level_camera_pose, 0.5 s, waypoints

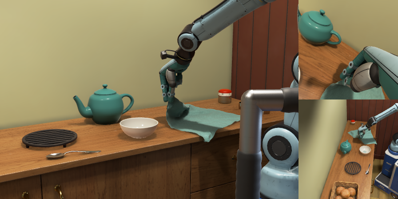R 72 329 1513, 0 100 0, -45 0 90, 0, tips 17 48 148, 30 56 148, 7 61 150, -12 51 67, -26 50 61. Camera 433, 0 22 98, 100 1 0
R518582628500600500455500590000t500500500i500500500m500500500r500500500l500500500

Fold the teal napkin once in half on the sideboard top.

R509574641500600500455500590000t505534484i493487494m499482489r499500501
